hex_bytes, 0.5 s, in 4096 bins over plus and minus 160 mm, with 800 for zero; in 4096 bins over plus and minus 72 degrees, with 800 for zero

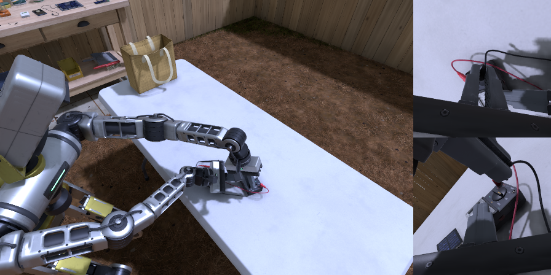R 121 760 518, 98 19 10, 0 44 -90, 0. L 140 729 467, 31 94 -16, -86 35 36, 9. Camera 804, -1 72 69, 100 2 0

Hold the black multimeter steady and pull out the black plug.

800800800800800800FFF7F8804813800800800FFF
